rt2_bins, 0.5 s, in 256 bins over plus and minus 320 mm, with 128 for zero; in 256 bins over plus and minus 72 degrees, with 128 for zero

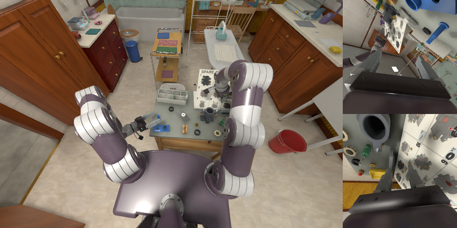R 562 -269 165, 16 -34 -93, 91 40 1, 44. L 372 160 130, 62 -78 -7, 69 58 -43, 94. Base. Camera 11 9 773, 53 6 -85, 12 -99 0

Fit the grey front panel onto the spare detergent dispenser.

0 122 97 116 127 128 94 137 128 128 128 128 128 128 0 128 128 128
